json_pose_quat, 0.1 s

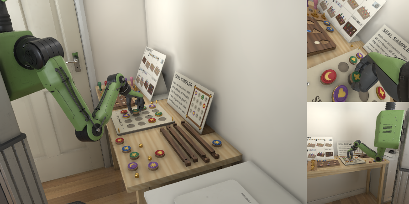R 474 -253 44, -1 0 -100, 93 -38 0, 33, tips 15 21 124, 24 69 125, 6 69 125, -10 42 56. Base. Camera -464 -911 561, 80 46 -39, 48 -88 -7
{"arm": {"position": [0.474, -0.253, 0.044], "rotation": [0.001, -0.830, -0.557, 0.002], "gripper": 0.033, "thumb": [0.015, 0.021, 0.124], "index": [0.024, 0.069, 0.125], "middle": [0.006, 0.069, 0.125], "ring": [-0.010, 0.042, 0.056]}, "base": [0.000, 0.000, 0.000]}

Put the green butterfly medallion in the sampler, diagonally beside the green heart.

{"arm": {"position": [0.475, -0.254, 0.036], "rotation": [0.000, -0.829, -0.559, 0.000], "gripper": 0.018, "thumb": [0.016, 0.037, 0.121], "index": [0.023, 0.061, 0.124], "middle": [0.006, 0.062, 0.123], "ring": [-0.010, 0.042, 0.057]}}
